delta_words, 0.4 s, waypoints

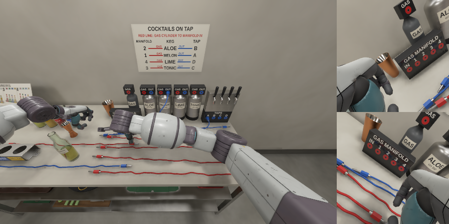R -209 536 439, 1 100 -4, -6 4 100, 11, tips 25 36 133, 26 81 135, 9 54 92. L -491 475 497, 0 99 11, -9 11 -99, 12, tips 25 -35 134, 26 -80 135, 9 -55 93. Base. Head 0 38. Camera 607, 0 61 79, 100 0 0

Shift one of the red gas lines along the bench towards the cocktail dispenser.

R left 8 down 22 near 1 tipaway 1 cw 3 open 1t500500500i500500500m500500499 L left 6 down 22 near 2 tipnear 1 ccw 3 tipright 1 close 1t500500500i500500500m500500500 B500500500
